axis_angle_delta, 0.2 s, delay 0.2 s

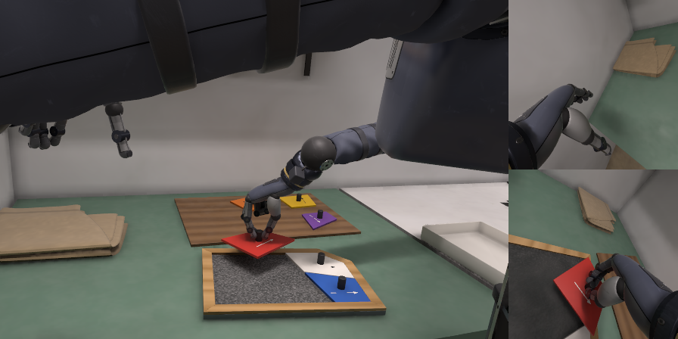R 344 -282 82, 1 1 -100, 100 -4 1, 8, tips 15 35 124, 24 57 125, 7 58 125, -10 42 56, -22 42 51. L 503 76 329, 0 0 -100, -100 0 0, 96, tips 15 12 123, 21 -106 124, 4 -106 125, -13 -107 122, -28 -104 102. Base. Camera 143 520 456, 26 -93 -27, -96 -29 7

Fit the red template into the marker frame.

right position: -0.9 8.7 0.0; rotation: 0.01 -0.02 -1.00 26.7; gripper: 0.0; thumb: 0.1 1.1 -0.3; index: -0.1 -0.7 -0.2; middle: 0.0 -0.4 -0.2; ring: 0.0 0.0 0.0; little: 0.1 0.0 0.0
left position: 0.0 0.0 0.0
base: 0.0 0.0 0.0
